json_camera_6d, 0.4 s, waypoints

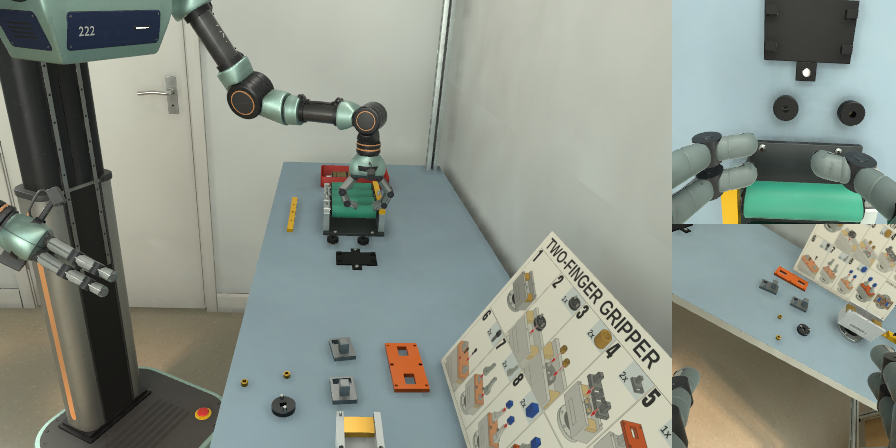R -346 80 787, 81 51 30, 36 -2 -93, 126, tips 0 -75 146, 12 74 147, -12 74 147. L 75 -39 1353, -3 91 40, -100 -2 -2, 36, tips 0 27 130, 12 -26 130, -12 -26 131. Base. Camera 1406, 3 -91 -41
{"right": {"position": [-0.346, 0.080, 0.787], "rotation": [0.467, -0.861, 0.202, 0.361, -0.023, -0.932], "gripper": 0.126, "thumb": [0.000, -0.075, 0.146], "index": [0.012, 0.074, 0.147], "middle": [-0.012, 0.074, 0.147]}, "left": {"position": [0.075, -0.039, 1.353], "rotation": [0.009, 0.405, -0.914, -1.000, -0.023, -0.020], "gripper": 0.036, "thumb": [0.000, 0.027, 0.130], "index": [0.012, -0.026, 0.130], "middle": [-0.012, -0.026, 0.131]}, "base": [0.000, 0.000, 0.000]}

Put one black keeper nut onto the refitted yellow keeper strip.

{"right": {"position": [-0.346, 0.079, 0.787], "rotation": [0.468, -0.860, 0.202, 0.361, -0.022, -0.932], "gripper": 0.126, "thumb": [0.000, -0.075, 0.146], "index": [0.012, 0.074, 0.147], "middle": [-0.012, 0.074, 0.147]}, "left": {"position": [0.072, 0.035, 1.372], "rotation": [0.010, 0.408, -0.913, -0.999, -0.026, -0.022], "gripper": 0.036, "thumb": [0.000, 0.027, 0.130], "index": [0.012, -0.026, 0.130], "middle": [-0.012, -0.027, 0.131]}, "base": [0.000, 0.000, 0.000]}
